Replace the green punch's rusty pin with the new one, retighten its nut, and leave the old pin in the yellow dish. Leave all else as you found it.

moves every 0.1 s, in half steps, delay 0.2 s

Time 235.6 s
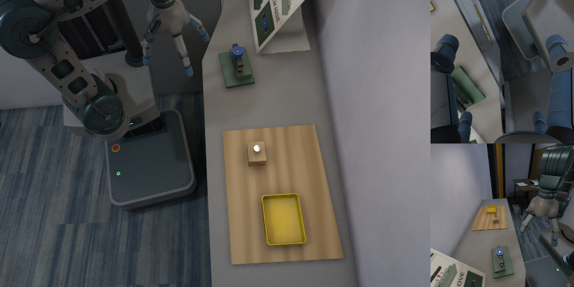C566 R465656396500600499458501591160t500407658i593500658m500593658r407500658e414583346

R491500548500494500500 B516500488
R492498550500494500500 B516500488
R492500548 B517500488
R491500545502496499500 B517500488
R491500545502494499500 B516500488
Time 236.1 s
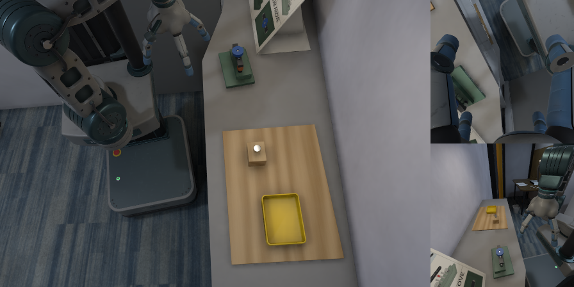C566 R465656396500600499457501590160t500407658i593500658m500593658r407500658e419583341

R492500547500494500500 B515500488
R494500544500494500500 B515500489
R493500542 B515500490
R493500541501496502500 B514500490
R493500541501494502500 B513500490
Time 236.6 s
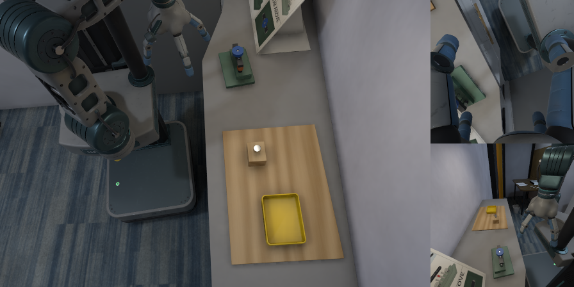C566 R466656396500600500457501590160t500407658i593500658m500593658r407500658e424583337

R494500538 B513500490
R492500535502496499500 B512500491
R493500532502496499500 B511500492
R493500532500496500500 B510500493
R495500531500496500500 B510500493
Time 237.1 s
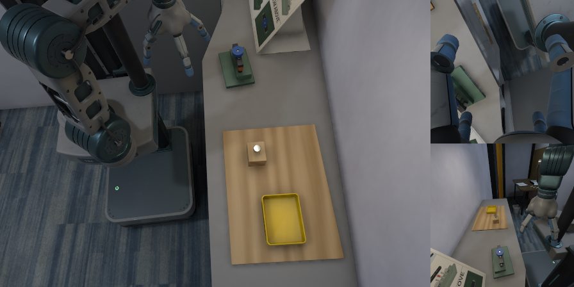C566 R466656396500600500457500590160t500407658i593500658m500593658r407500658e428584335

R495500526 B509500494
R496498524500498500500 B508500494
R495500522500496500500 B507500495
R496500519 B506500496
R496500517 B505500497
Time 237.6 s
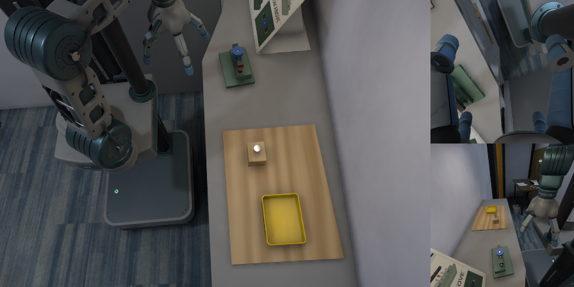C566 R466656397500600500457500590160t500407658i593500658m500593658r407500658e430584334

R497500514500498500500 B504500497
R498500511 B503500498
R497500507 B502500499
R498500504
R499500503500498500500
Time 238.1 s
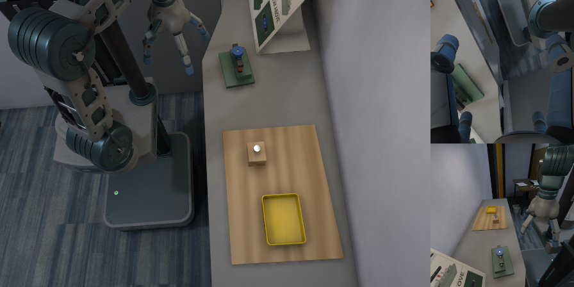C566 R465656397500600500456500590160t500407658i593500658m500593658r407500658e431585334

R499500503
hold
hold
E501500
E512501
E533503
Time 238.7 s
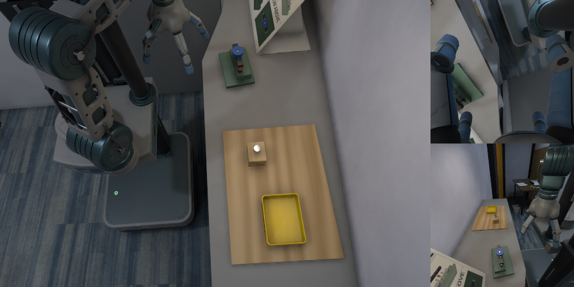C566 R465656398500600500456500590160t500407658i593500658m500593658r407500658e432585334

E560505
E588507
E614508
E636510
E653511
